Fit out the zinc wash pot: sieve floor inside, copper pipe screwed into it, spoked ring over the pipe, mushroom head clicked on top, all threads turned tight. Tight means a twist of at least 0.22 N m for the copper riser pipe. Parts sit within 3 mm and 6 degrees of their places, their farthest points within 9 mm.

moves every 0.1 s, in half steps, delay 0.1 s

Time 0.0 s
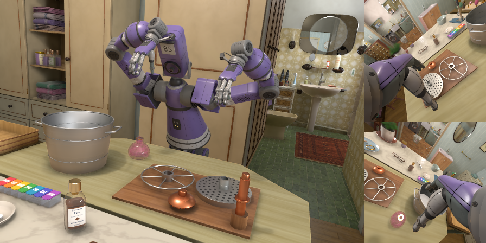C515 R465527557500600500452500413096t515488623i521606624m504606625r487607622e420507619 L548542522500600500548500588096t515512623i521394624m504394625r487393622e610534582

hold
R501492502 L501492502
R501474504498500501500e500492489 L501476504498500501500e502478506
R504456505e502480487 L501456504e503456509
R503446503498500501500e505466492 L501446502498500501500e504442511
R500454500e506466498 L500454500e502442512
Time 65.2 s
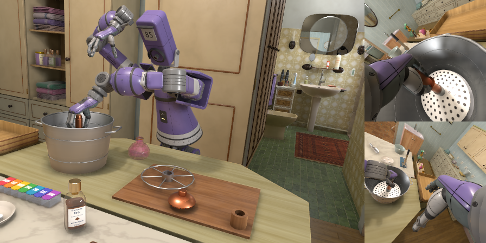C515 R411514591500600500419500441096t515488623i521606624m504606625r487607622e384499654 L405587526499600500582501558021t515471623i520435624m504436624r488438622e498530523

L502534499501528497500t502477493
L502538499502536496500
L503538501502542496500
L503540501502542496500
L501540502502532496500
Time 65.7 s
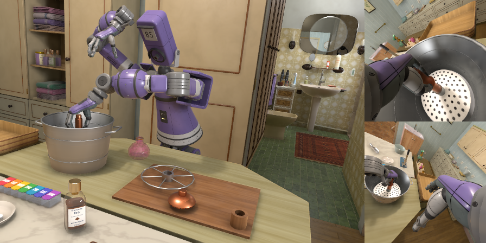C515 R411514591500600500419500441096t515488623i521606624m504606625r487607622e384499654 L405587526499600499594501533019t520470623i521434625m504437623r488438622e502533521

L501540502501522495500
L502540503500518496500
L502542503501516495500
L502542503501516495500
L502542503501516495500
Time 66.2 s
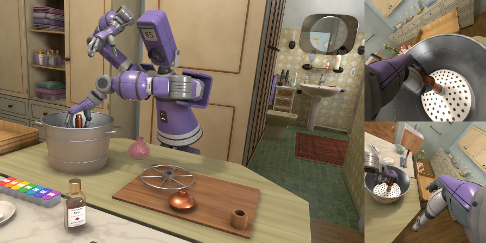C515 R411514591500600500419500441096t515488623i521606624m504606625r487607622e384499654 L405588525499600500599502517019t522470623i520434625m504438623r488438622e503535520

L502542503501516495500
L500542504501516495500
L500542504501518495500
L503542505501518495500
L504542502500516493500
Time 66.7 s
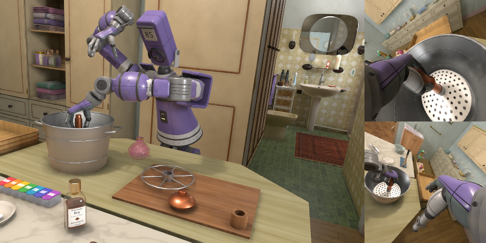C515 R411514591500600500419500441096t515488623i521606624m504606625r487607622e384499654 L404588525498600500600502504018t523469623i520433625m504438623r488438622e503537520

L504542502500518493500
L504544502501528495500
L505544504501538495500
L505544504500542493500
L505544504500542493500
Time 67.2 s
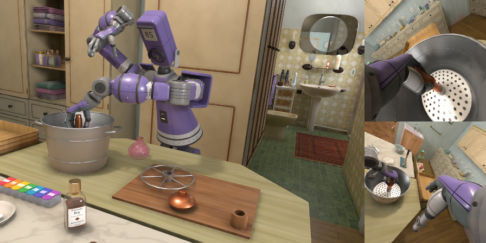C515 R411514591500600500419500441096t515488623i521606624m504606625r487607622e384499654 L404588525498600500598502482017t525468623i520433625m504438623r488438622e503540520

L505544504499534494500
L507544500499524494500
L505544501500520493500
L496502498500494500500
Lt490483494i501516496
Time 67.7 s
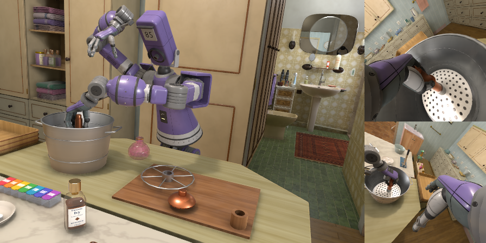C515 R411514591500600500419500441096t515488623i521606624m504606625r487607622e384499654 L404588525497600500593503462016t529466622i519432625m504439623r488438622e500544520

hold
hold
Lt495482493m501504498
L504506500501496497500
L512504497501488497500
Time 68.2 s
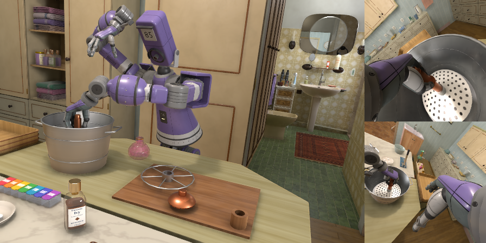C515 R411514591500600500419500441096t515488623i521606624m504606625r487607622e385499655 L404587525497600500595503468018t525467623i520431625m504436624r488438622e501543520

L514502496500486500500t498490497i500508498m500502499
L508502498500490500500t501500500i499500500m500501500
Lt502500500i500499500m499500500r500499500
L500504500499496498500t501501500i500499500m500499500r500498500
L500502500t501501500i500498500m500498500r500497500
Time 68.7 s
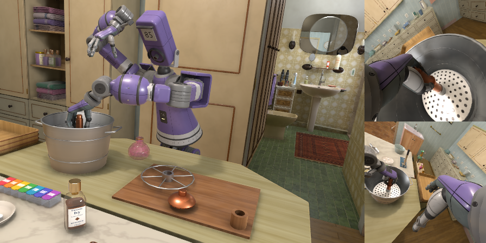C515 R411514590500600500419500441096t515488623i521606624m504606625r487607622e385499655 L406587525497600499597503476022t524469624i520430626m503435625r488438622e504542519

L500498500t500502500i500497500m500497500r500496500
L500488500t497509500i500494499m500493500r500490500
L500470500502500499500t494509501i501496500r500491500
L500446500t493507501i501500500m501496501e498468504
L498420501t494503500
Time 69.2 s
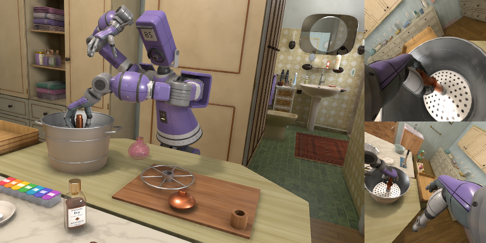C515 R411514590500600500419500441096t515488623i521606624m504606625r487607622e384499654 L406583525498600500597502477036t520478624i520424625m503428625r488428622e504541520

L508406498501500497500t496506500i500497500m500494500r500494500
L522404494501498495500t498511500i500491500m500490500r500490500
L547426486501496495500
L577462478501492497500e569480492
L601492471500486500500m500498500e602494489
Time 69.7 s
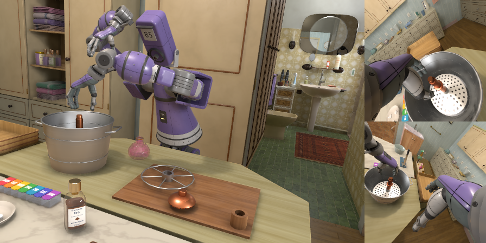C515 R410514591500600500419500441096t515488623i521606624m504606625r487607622e384499655 L413561523501600500598499479055t515488624i521418625m504418625r488417622e505530521

L610510470500484500500
L607522472502484499500
L604530471501484497500
L604532472501482497500
L604536471500482500500
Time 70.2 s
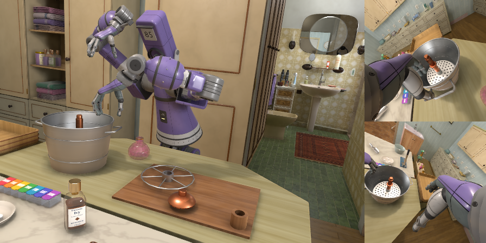C515 R411514590500600500419500441096t515488623i521606624m504606625r487607622e384498655 L441565515501600500600499494058t515490624i521417625m504417625r487417622e533533520

L602540472500484500500e598520528
L598542473501486497500e588524532
L598544473502484499500e588526539
L596548474502484499500
L596550474500484500500
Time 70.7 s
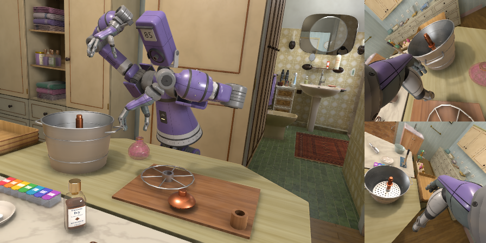C515 R411514590500600500419500441096t515488623i521606624m504606625r487607622e384499654 L467576508500600500600500509058t515490624i521417625m504417625r487417622e559540527

L594558475499486498500
L591562474499486498500
L585566475502488499500
L574568480502490499500
L564568483500492500500
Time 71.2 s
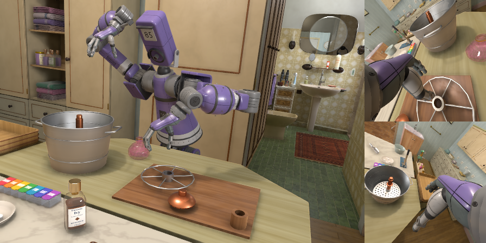C515 R411514590500600500419500441096t515488623i521606624m504606625r487607622e384499654 L491592501501600501598499522058t515490624i521417625m504417625r487417622e577546541

L546562487
L530554492499498498500
L512538497
L503522498
L502512499
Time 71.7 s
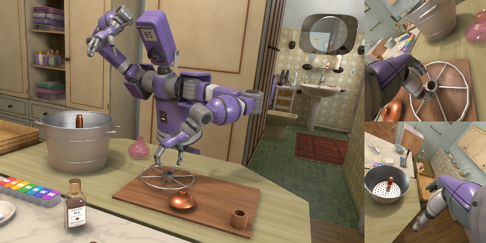C515 R411514590500600500419500441096t515488623i521606624m504606625r487607622e384499654 L500605499501600500597499524058t515490624i521417625m504417625r487417622e582547546

L500504500
hold
hold
L498512501501500502500t500497500i500501500r500503500
L497526499t500493500i500503500m500502500r500505500
L497534499t500495500i500505500m500505500
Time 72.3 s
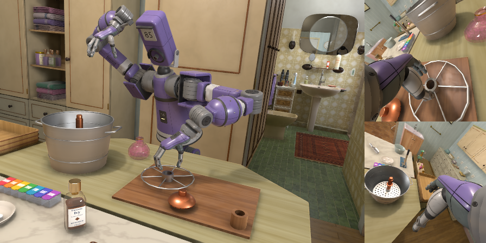C515 R411514590500600500419500441096t515488623i521606624m504606625r487607622e384499654 L500607499500600500597499524057t515489624i521417625m504417625r488417622e582547546

L498532501498500501500t499495500i500505500r500505500
L500524500t499496500i500505500m500505500r500505500
L501516502i500505500m500505500r500505500
L500508500t500496500i500505500m500505500r500505500
Lt500496500i500505500m500505500r500505500
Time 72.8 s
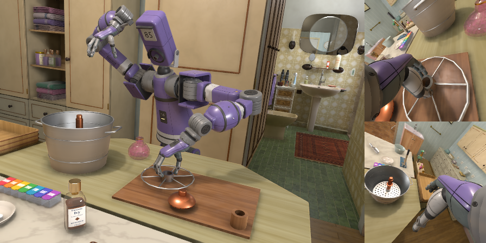C515 R411514590500600500419500441096t515488623i521606624m504606625r487607622e384499654 L500614499500600500597500524043t515482624i521424625m504423625r488425622e581548545

Lt500501500i500502500m500505500r500505500
Lt500497500i500502500m500501500
L500500500t501491498i500504499m500501499
Lt501484497i500507499m500502499
Li500507498m500503499
Lt501485497i500509498m500506499r500501500
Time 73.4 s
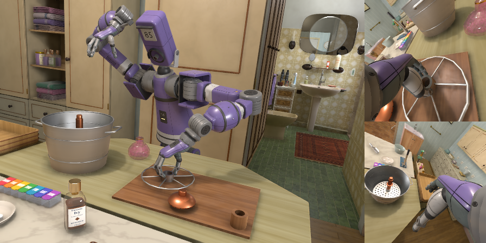C515 R411514590500600500419500441096t515488623i521606624m504606625r487607622e384499654 L500614499500600500597500524038t515480624i521427626m504426625r488432622e581548545

L500496500
L500482500
L498460501r500501500
L496432500
L492408502
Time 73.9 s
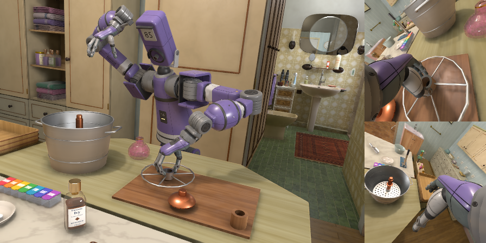C515 R411514590500600500419500441096t515488623i521606624m504606625r487607622e384499654 L499611499500600500597500524037t515479624i522427625m504426626r488433622e582547546

L482396506
L470396508
L456396512
L445402514
L434412518
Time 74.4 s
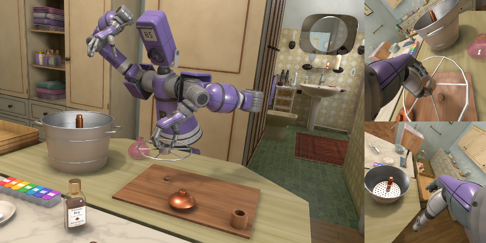C515 R411514590500600500419500441096t515488623i521606624m504606625r487607622e384499654 L493584501500600500597500524037t515479624i522427625m504426626r488433622e579546543

L426418520e447474450
L416426524500498500500e439468448
L412436524e432464452
L407448527
L402448527
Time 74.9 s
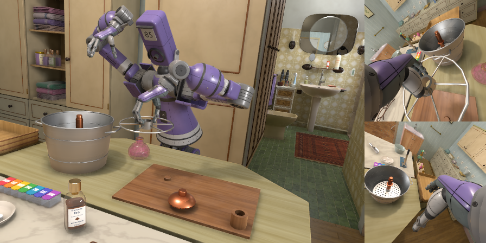C515 R411514590500600500419500441096t515488623i521606624m504606625r487607622e384499654 L474564506500600500597500525037t515479624i522427625m504426626r488433622e565539531

L401462528501498502500
L397468530
L395474531e407466476
L393480531e402462483
L393488531498498501500e402466490
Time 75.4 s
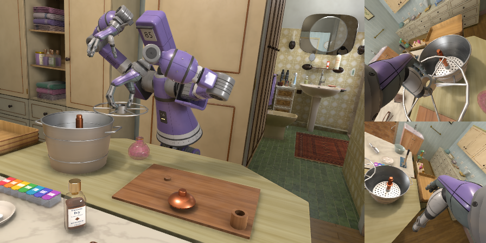C515 R411514590500600500419500441096t515488623i521606624m504606625r487607622e384499654 L447554514500600501597500526037t515479624i522427625m504426626r488433622e541530522

L393494531
L393502531
L394512530
L404522526
L423528522500498500500e430500511
